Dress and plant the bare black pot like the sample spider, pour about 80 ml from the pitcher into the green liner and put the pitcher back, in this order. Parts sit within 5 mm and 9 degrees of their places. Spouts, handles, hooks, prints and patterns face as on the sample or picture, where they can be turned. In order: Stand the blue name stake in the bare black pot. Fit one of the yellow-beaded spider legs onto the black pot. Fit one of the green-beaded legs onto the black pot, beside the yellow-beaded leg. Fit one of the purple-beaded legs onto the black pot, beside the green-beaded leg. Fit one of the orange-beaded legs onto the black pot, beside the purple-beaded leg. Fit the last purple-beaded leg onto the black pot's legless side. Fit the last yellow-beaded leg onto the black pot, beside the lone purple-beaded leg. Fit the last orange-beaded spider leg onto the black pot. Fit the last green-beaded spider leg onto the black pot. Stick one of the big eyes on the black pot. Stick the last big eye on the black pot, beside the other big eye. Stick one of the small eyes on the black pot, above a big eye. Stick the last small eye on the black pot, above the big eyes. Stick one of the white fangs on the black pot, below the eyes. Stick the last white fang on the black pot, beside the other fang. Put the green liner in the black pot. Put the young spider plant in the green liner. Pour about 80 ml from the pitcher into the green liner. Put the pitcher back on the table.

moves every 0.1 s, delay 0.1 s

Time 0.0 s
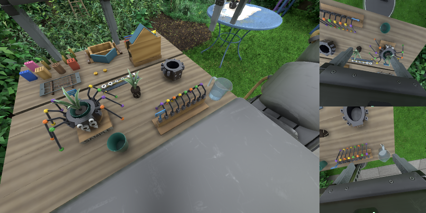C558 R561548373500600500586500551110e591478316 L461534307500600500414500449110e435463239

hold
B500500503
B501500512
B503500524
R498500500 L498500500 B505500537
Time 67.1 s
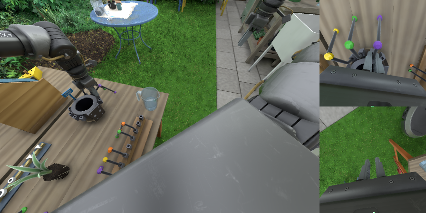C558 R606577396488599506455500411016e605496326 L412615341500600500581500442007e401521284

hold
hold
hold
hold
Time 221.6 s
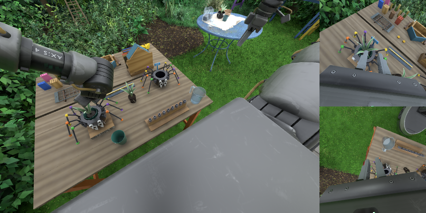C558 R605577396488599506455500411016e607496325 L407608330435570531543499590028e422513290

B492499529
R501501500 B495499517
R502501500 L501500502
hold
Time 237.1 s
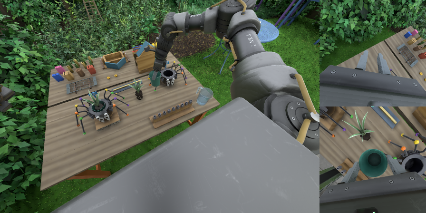C558 R490623390470595500510503599079e562537363 L342590305431569521528500596028e373502249

R530493551502520500500
R530497550502521500500
R528501547502521500500e499504501
R526505544502521501500e497505501
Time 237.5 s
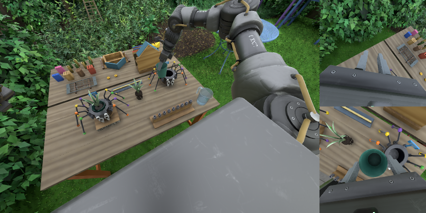C558 R501620410471595510535501594079e565538362 L342590305431569521528500596028e373502248

R524510540502520501500
R523515536502520501500
R519519532502518501500
R515523525502514501500
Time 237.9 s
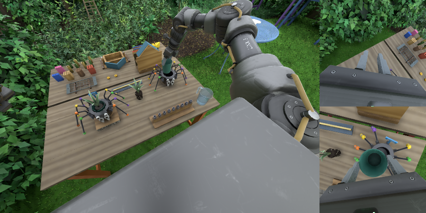C558 R512624428475595520562500578079e563542363 L342590305431569521528500596028e373502248

R510522516501509501500
R505517508
R501509502
R500503500
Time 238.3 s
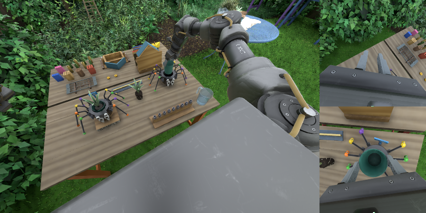C558 R516632434476594524570500571079e560548363 L342590305431569521528500596028e373502248

hold
hold
hold
R500504501500501500500
R500510502
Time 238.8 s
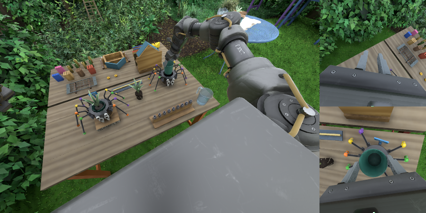C558 R516633434476594524570500571079e560549364 L342590305431569521528500596028e373502249

R500519502
R500526501
R501532500
R501533500
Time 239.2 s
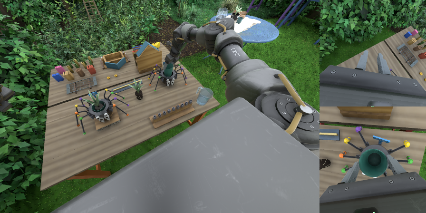C558 R516641434476594524571500570079e558553364 L342590305431569521528500596028e373502249

R500531500
R500527500501500500500
R500519500
R500512500
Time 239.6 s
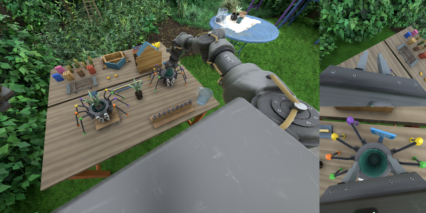C558 R516651434476594524571500570079e555562363 L342590305431569521528500596028e373502248

R500506500
hold
hold
hold
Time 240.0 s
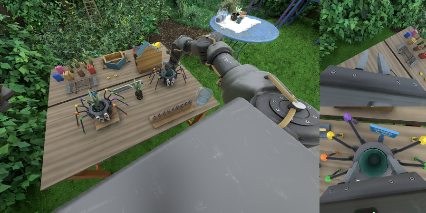C558 R516654435476594525571500570079e554565363 L342590305431569521528500596028e373502249

R500501500500500500508
hold
hold
hold
R500499500
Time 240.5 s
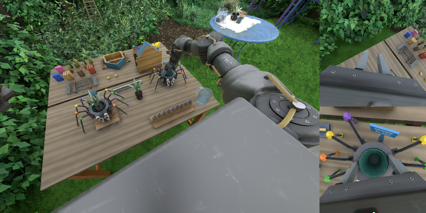C558 R516655435476594525571500570087e554565363 L342590305431569521528500596028e373502249

R500494499
R500487499
R498478496e510480503
R496473490
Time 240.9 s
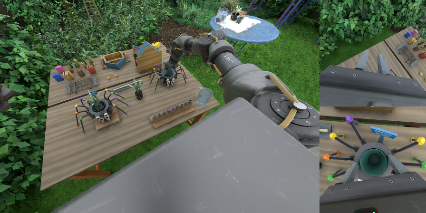C558 R516652434476594525571499570087e555563363 L342590305431569521528500596028e373502248

R490472478503501502500
R484475466506502504500
R478481457510503506500
R475487453512504508497
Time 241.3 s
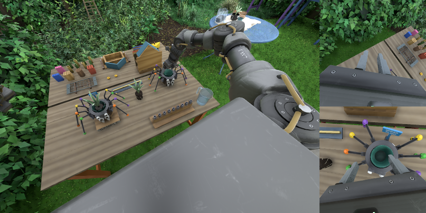C558 R512642425474591531572498569087e567555363 L342591305431569521528500596028e373503249

R472494451512505508500e528504493
R471497450511505508500e515504496
R469500451510505508497
R471503452510505507500
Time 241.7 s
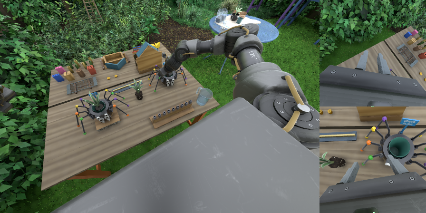C558 R502640409468583545577495564084e578556360 L342591305431569521528500596028e372503249

R470505452511505507497
R471506453511505507500e477520503
R469507453511506508497e467522504
R468508455511507507500
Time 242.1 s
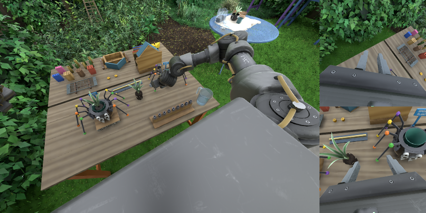C558 R489641388464571561582494556075e574562361 L342590305431569521528500596028e372503249

R467510457511508508497
R465510460512509508500
R466511465513510509497
R468512472514511509500e446547481
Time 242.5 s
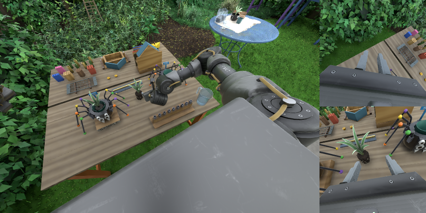C558 R476645371465557574589495546069e558577360 L342591305431569521528500596028e373503249

R471511484514511508497e445529484
R475511494512510507500
R480511508510509505497
R484511515507506504500
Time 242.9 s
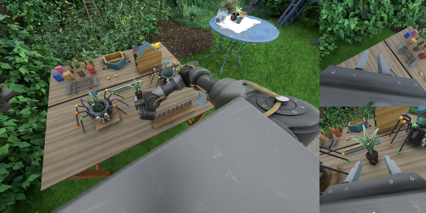C558 R466649366470541586594498534066e538591354 L342590305431569521528500596028e373503249

R489510518504504503497
R493506515
R497503509500500500497
hold
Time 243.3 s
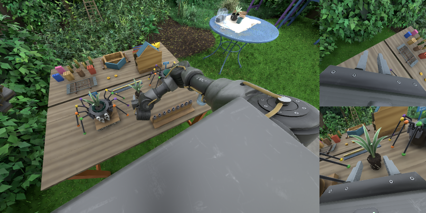C558 R461653372474534591596500527057e527590352 L342590305431569521528500596028e373503249

R500500500500500500497
R500500500500500500500
R500500500500500500497
hold
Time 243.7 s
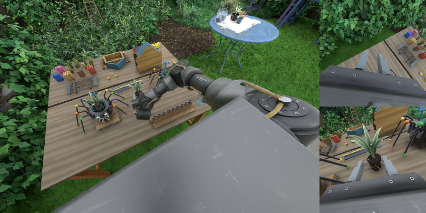C558 R461653372474534590596500528054e526589352 L342590305431569521528500596028e373503249

R500500500500500500497
hold
R500500500500500500497
R500500502
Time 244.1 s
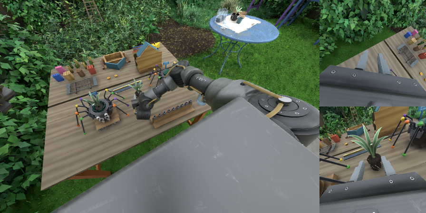C558 R461654372474534590596500528045e526589352 L342590305431569521528500596028e373503249

R499502506
R497505513
R494509520e491486503
R492510526
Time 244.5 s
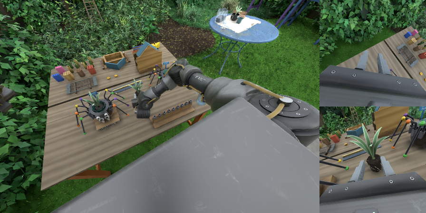C558 R460655376474534590596500528045e525587352 L342590305431569521528500596028e373503249

R492510529499499500500
R492509525e493494500
R495507519e498499500
R498505510
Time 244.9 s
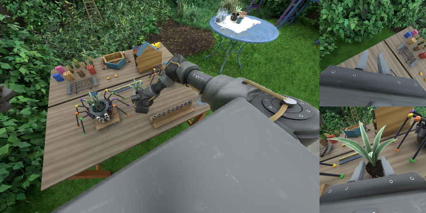C558 R457659386474535590596500528045e521583352 L342591305431569521528500596028e373503249

hold
R500500501
hold
R500500500500500500497
hold
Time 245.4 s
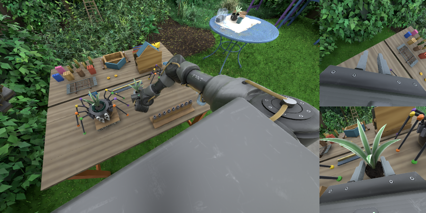C558 R457659388473535590596500528045e521583353 L342590305431569521528500596028e373503249

R500499500500500500497
hold
R500499500500500500497
hold
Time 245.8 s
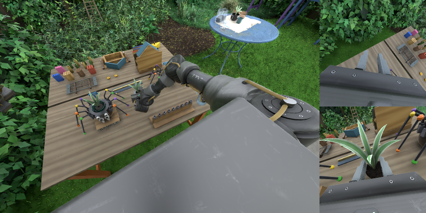C558 R457659388473535590596500528039e521583353 L342590305431569521528500596028e373503249

R500500500500500500497
hold
R500500500500500500497
hold
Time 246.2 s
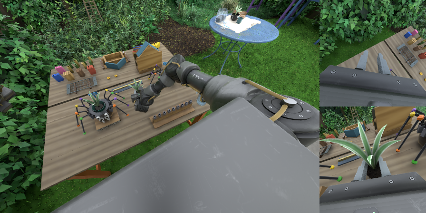C558 R457659388473535590596500528033e521583353 L342590305431569521528500596028e373503249

R500500499500500500497
hold
R500500500500500500497
hold
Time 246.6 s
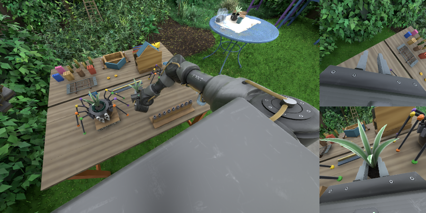C558 R456659388473535590596500528027e521583353 L342590305431569521528500596028e373503249

R500500500501500500497
hold
R500500500500500500497
hold
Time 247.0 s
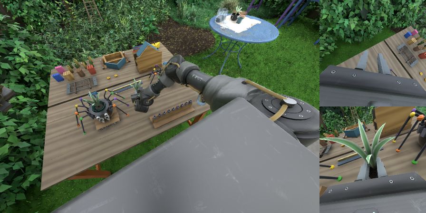C558 R456659388473534590596500528021e521583352 L342590305431569521528500596028e373503249

R501500500500500500497
hold
R500500500500500500497
hold
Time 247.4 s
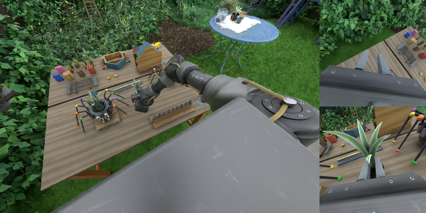C558 R457659388473534590596500528015e521583352 L342590305431569521528500596028e373503249

R500499500500500500497
hold
hold
hold
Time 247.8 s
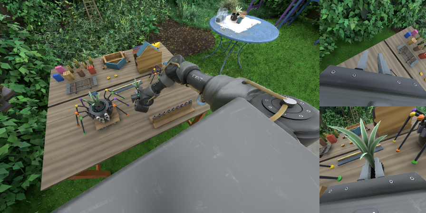C558 R457659388473535590596500528012e521583352 L342590305431569521528500596028e373503249

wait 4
R500498500
R500494499
R500487499
R500479500
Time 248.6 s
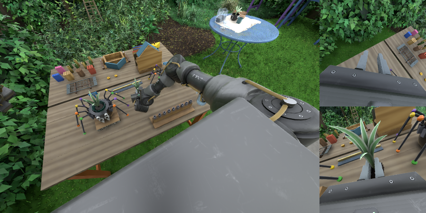C558 R457659388473535590596500528012e521583353 L342590305431569521528500596028e373503249

R500473500
R500471500
R501475500
R500482500
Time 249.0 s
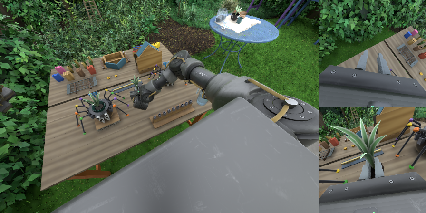C558 R457649388473535590596500528012e526579356 L342590305431569521528500596028e373503249

R500489500
hold
R500498500
hold
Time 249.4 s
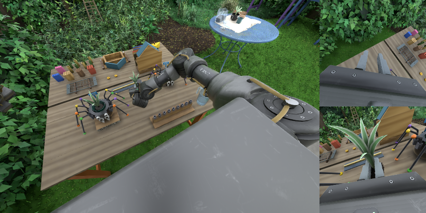C558 R457644388473535590596500528012e529578357 L342590305431569521528500596028e373503249

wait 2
R504496503500501500500
R510492508499501499500
R518485516498502499500
R525480522498503499500
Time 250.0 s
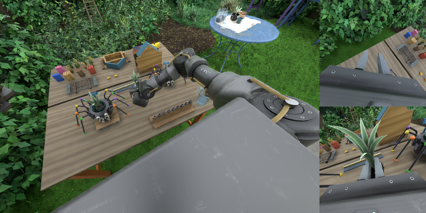C558 R458643389474535590596500528012e531578357 L342590305431569521528500596028e373503249

R532473529498504499500
R537469533499504499500e544486508
R540467535499504500500e544483507
R540470535499504500500e540481505
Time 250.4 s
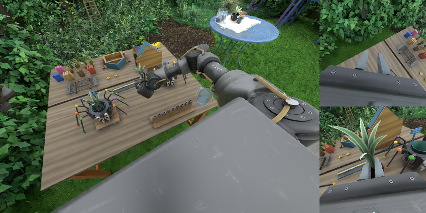C558 R469634399479538590597499523012e546574361 L342590305431569521528500596028e373503249

R542474536500505500500
R545478537501505499500
R548487537501505500500
R549493537501504500500e530473500
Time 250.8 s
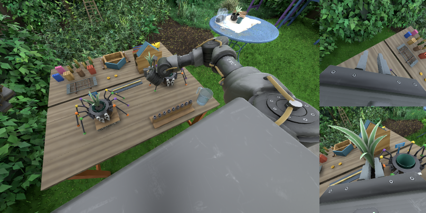C558 R486624413484539591598499517012e561567362 L342590305431569521528500596028e373503249

R550501536502504501500e524476498
R549507534502504501500e519481498
R545513530502504501500e516494497
R537514524502503501500e516504496
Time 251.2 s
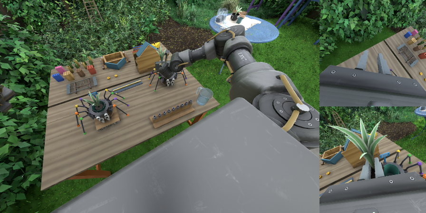C558 R505624428489537592599499512012e571558362 L342591305431569521528500596028e373503249

R527514516502503500500e512514496
R518510510e510514496
R507505504e504509498
R502501501e502503499
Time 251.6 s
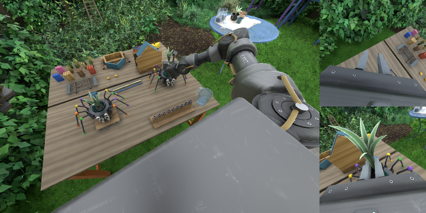C558 R516628435493535593600500508012e576561360 L342590305431569521528500596028e372503249

hold
hold
hold
hold
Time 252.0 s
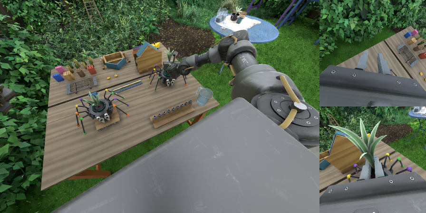C558 R517629436493535594600499508012e577562360 L342591305431569521528500596028e373503249

R500504500501500501500
R499510500
R499521500500499501500
R498528499e492522499
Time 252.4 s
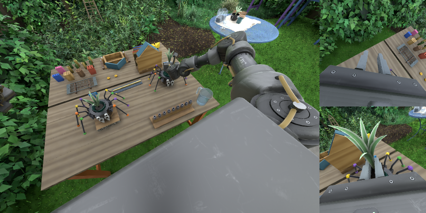C558 R517631436493534594600500508012e576563360 L342591305431569521528500596028e373503249

R500534499
R501535499
R500532500
R499528499
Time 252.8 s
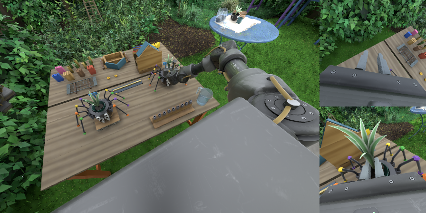C558 R517645436492534594600501509012e572571359 L342590305431569521528500596028e373503249

R499521499
R500514499e497514496
Re501509497
R501502499
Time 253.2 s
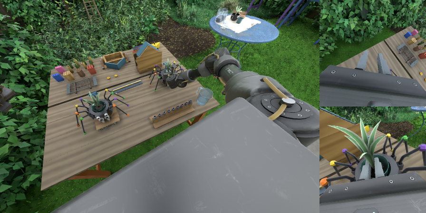C558 R517653436492534594600501509012e569578358 L342591305431569521528500596028e373503249

hold
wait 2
R500499500500500500518
hold
hold
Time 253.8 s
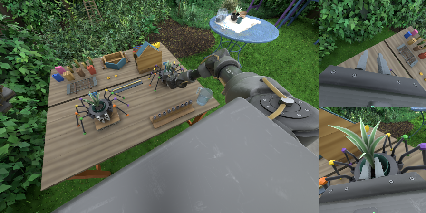C558 R517653436492534594600501509012e569579358 L342590305431569521528500596028e373503249

hold
hold
hold
R500499497
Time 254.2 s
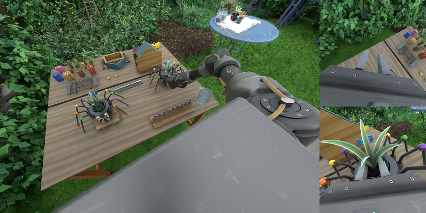C558 R517653436492534594600501509030e569579358 L342590305431569521528500596028e373503249

R501496492
R502491485
R502487477
R503483471e517490499
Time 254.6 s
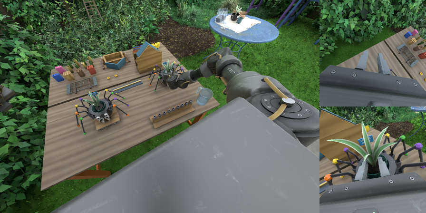C558 R517651433492534594600501509030e571578358 L342591305431569521528500596028e373503249

R502479466e520493497
R502475465e519494497
R501469467e516492498
R501462475e516489498
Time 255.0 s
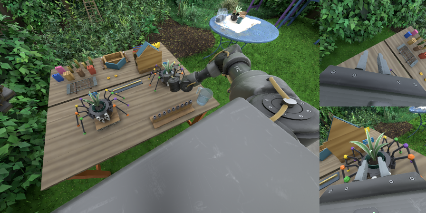C558 R518642419492535593600501509030e578574357 L342590305431569521528500596028e373503249

R501454487e520485497
R501452499e525486495
R500456509
R500466512
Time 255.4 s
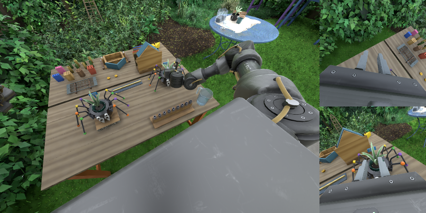C558 R518627414492535593600501509030e586569356 L342591305431569521528500596028e373503249

R500477512
R500487508
hold
R500499501
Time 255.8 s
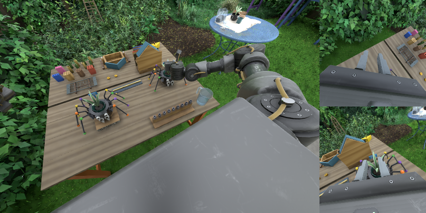C558 R518617418492534594600501509030e593570353 L342590305431569521528500596028e373503249

hold
hold
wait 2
B499500496
B496500484
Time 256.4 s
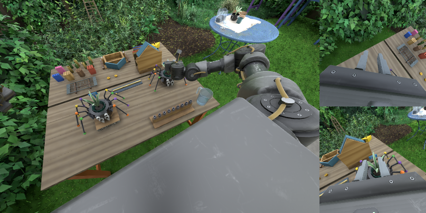C558 R518617419492534594600501509030e593570352 L342590305431569521528500596028e373503249

B492500466
R503499499 L503498501 B488501449
R506499499 B485501437
B484501431
